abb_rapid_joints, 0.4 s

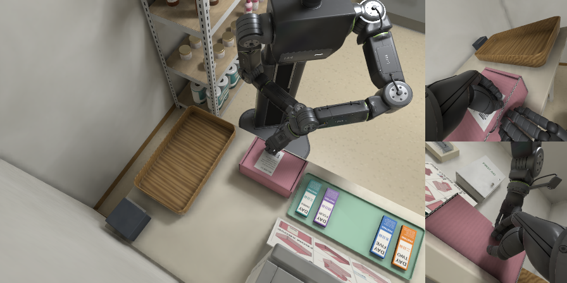R joints -16 -1 -39 98 64 76 -82, 399 -113 52, 74 -54 -40, 32 -25 92, 17, tips 12 24 104, 17 54 105, 3 54 105, -10 55 102, -23 56 92. L joints 74 11 -94 98 65 -47 30, 404 -158 96, -14 -8 -99, -41 91 -1, 3, tips 12 -32 104, 17 -47 105, 3 -48 105, -11 -48 102, -23 -50 92. Torso joints 775. Base. Camera 898 -354 1162, -45 -3 -89, 8 99 -7
T_ROB_R: MoveAbsJ [-16.2,-1.2,-38.7,98.0,64.3,76.3,-81.8], vmax, fine, tool0;
T_ROB_R: g_MoveTo 17.5;
T_ROB_R: Set_thumb [12.2,24.2,104.1];
T_ROB_R: Set_index [17.3,54.1,105.3];
T_ROB_R: Set_middle [3.3,54.3,105.5];
T_ROB_R: Set_ring [-10.4,54.7,102.0];
T_ROB_R: Set_little [-23.0,56.2,92.0];
T_ROB_L: MoveAbsJ [74.2,10.6,-94.1,98.0,64.6,-47.4,29.5], vmax, fine, tool0;
T_ROB_L: g_MoveTo 3.2;
T_ROB_L: Set_thumb [11.8,-31.8,104.2];
T_ROB_L: Set_index [17.4,-47.1,105.0];
T_ROB_L: Set_middle [3.3,-48.0,105.0];
T_ROB_L: Set_ring [-10.7,-48.1,102.5];
T_ROB_L: Set_little [-23.1,-50.0,91.8];
Set_torso [774.6];
Set_base [0.0,0.0,0.0];

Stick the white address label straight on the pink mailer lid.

T_ROB_R: MoveAbsJ [-16.3,-1.2,-38.7,97.9,64.2,76.3,-81.8], vmax, fine, tool0;
T_ROB_R: Set_thumb [12.5,23.4,103.7];
T_ROB_R: Set_index [18.3,54.0,105.3];
T_ROB_R: Set_middle [3.3,53.6,104.9];
T_ROB_R: Set_ring [-10.4,54.1,102.0];
T_ROB_R: Set_little [-22.9,56.4,92.0];
T_ROB_L: MoveAbsJ [73.9,11.3,-94.3,99.0,64.6,-47.7,29.9], vmax, fine, tool0;
T_ROB_L: g_MoveTo 4.6;
T_ROB_L: Set_thumb [12.2,-30.7,104.6];
T_ROB_L: Set_index [17.3,-47.7,105.4];
T_ROB_L: Set_middle [3.3,-48.6,105.5];
T_ROB_L: Set_ring [-10.7,-48.0,101.5];
T_ROB_L: Set_little [-23.2,-50.7,91.8];
